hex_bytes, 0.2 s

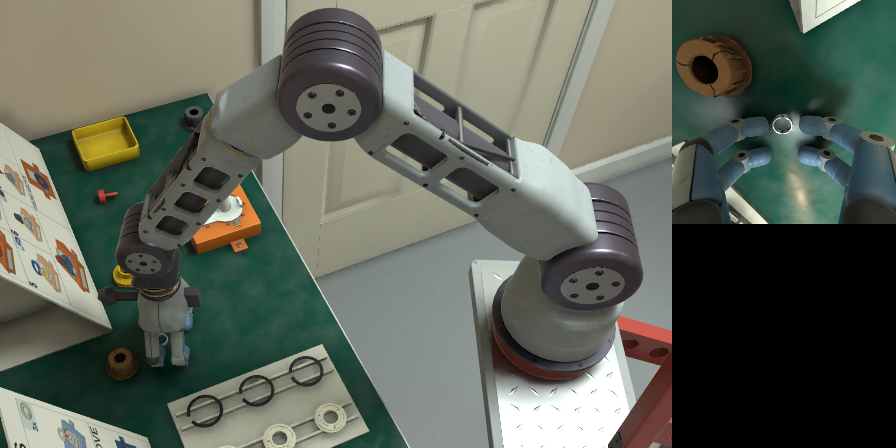R -179 1167 717, 5 100 0, -3 0 100, 29, tips 18 -22 130, 18 23 130, -18 22 131, -18 -22 130. Camera 1165, 5 77 64, 100 -6 0

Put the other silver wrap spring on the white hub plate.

7F77FB7FE800800800D448008197FF8007E68038007CF80080082D801
